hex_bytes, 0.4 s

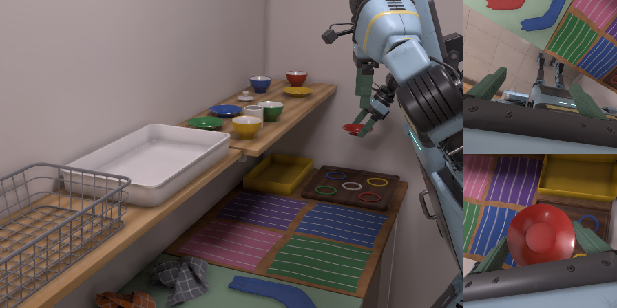R 445 582 1949, -58 82 0, 1 1 100, 105. L 292 300 1260, 0 100 0, 12 0 99, 110. Base. Camera 842, 0 33 94, 100 0 0

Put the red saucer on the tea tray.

5997FF9C286A809770154800800800800800800000800800800
